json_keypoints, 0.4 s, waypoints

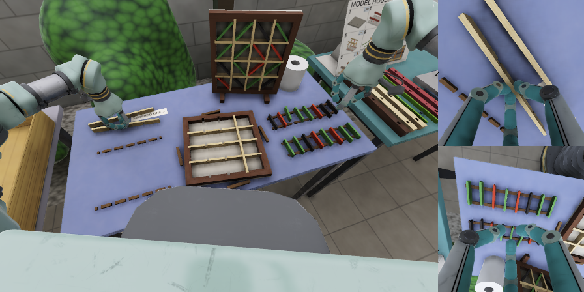R 553 -347 178, 0 0 -100, 0 100 0, 20, tips 0 -18 147, 16 9 146, -16 9 146. L 534 418 22, 0 0 -100, 96 27 0, 1, tips 0 13 146, 5 -4 145, -5 -4 145. Base. Camera 96 5 598, 54 4 -84, 7 -100 0
{"right": {"points": [552.8, -347.0, 298.0, 552.5, -367.1, 178.0, 552.5, -326.9, 178.0], "thumb": [0.0, -18.4, 146.8], "index": [15.6, 8.7, 146.2], "middle": [-15.6, 8.7, 146.2]}, "left": {"points": [534.7, 417.9, 142.1, 544.6, 420.5, 22.1, 524.2, 414.7, 22.2], "thumb": [0.0, 12.6, 145.6], "index": [5.0, -4.4, 145.0], "middle": [-5.0, -4.3, 145.3]}, "base": [0.0, 0.0, 0.000]}

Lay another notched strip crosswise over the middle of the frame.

{"right": {"points": [552.8, -347.8, 297.7, 552.6, -367.5, 177.7, 552.6, -328.0, 177.7], "thumb": [0.0, -16.9, 145.6], "index": [15.9, 9.0, 146.3], "middle": [-15.9, 9.0, 146.3]}, "left": {"points": [534.8, 416.7, 167.4, 557.9, 423.4, 47.4, 511.4, 410.4, 47.5], "thumb": [0.0, -12.3, 129.1], "index": [-22.8, 14.0, 119.0], "middle": [23.8, 13.4, 118.1]}, "base": [-0.6, 0.1, 0.000]}
